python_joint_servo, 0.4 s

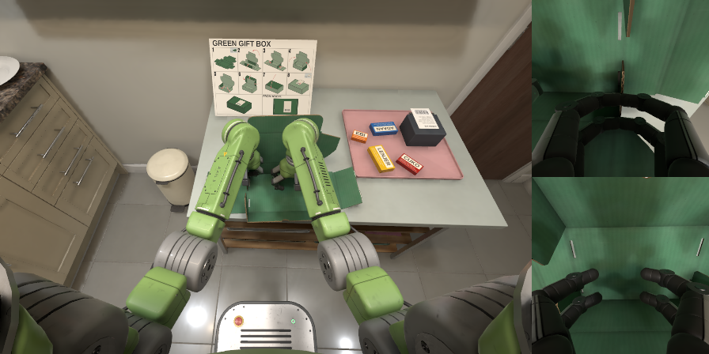R joints -14 -1 50 56 45 -128 -32, 526 -87 59, 4 0 -100, -4 100 0, 53, tips 19 -35 135, 18 34 135, -18 35 135, -18 -34 135. L joints -17 -3 55 51 30 -108 -37, 576 65 68, 26 1 -97, -3 100 0, 0, tips 18 5 128, 18 -5 128, -18 -6 130, -18 4 129. Torso joints 734. Base. Head 0 57. Camera 100 0 768, 54 0 -84, 0 -100 0
right.servo_j([-0.248, -0.025, 0.875, 0.974, 0.792, -2.239, -0.566])
right.gripper.move(0.053)
right.move_thumb(0.019, -0.035, 0.135)
right.move_index(0.018, 0.034, 0.135)
right.move_middle(-0.018, 0.035, 0.135)
right.move_ring(-0.018, -0.034, 0.135)
left.servo_j([-0.301, -0.053, 0.961, 0.889, 0.518, -1.880, -0.647])
left.gripper.move(0.000)
left.move_thumb(0.018, 0.005, 0.128)
left.move_index(0.018, -0.005, 0.128)
left.move_middle(-0.018, -0.006, 0.130)
left.move_ring(-0.018, 0.004, 0.129)
torso.move(0.734)
base.move(0.000, 0.000, 0.000)
head.move(0.002, 1.000)

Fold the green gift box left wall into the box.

right.servo_j([-0.223, -0.179, 0.974, 1.130, 0.791, -2.261, -0.569])
right.gripper.move(0.044)
right.move_thumb(0.019, -0.032, 0.131)
right.move_index(0.018, 0.027, 0.130)
right.move_middle(-0.018, 0.028, 0.131)
right.move_ring(-0.018, -0.028, 0.131)
left.servo_j([-0.301, -0.051, 0.937, 0.887, 0.500, -1.847, -0.661])
left.move_thumb(0.018, -0.012, 0.116)
left.move_index(0.018, 0.021, 0.108)
left.move_middle(-0.018, 0.021, 0.109)
left.move_ring(-0.018, -0.021, 0.109)
